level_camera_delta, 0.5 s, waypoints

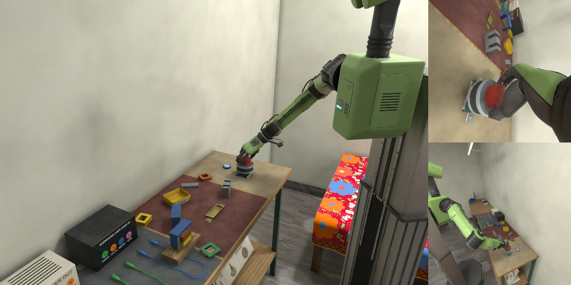R 154 730 1462, -30 85 43, -80 2 -60, 65, tips 15 7 125, 24 87 126, 7 87 125, -10 41 61. Camera 816, 0 40 92, 100 1 0

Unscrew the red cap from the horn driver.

R499499500495579498501t500499500i499500500m499500500r500499504
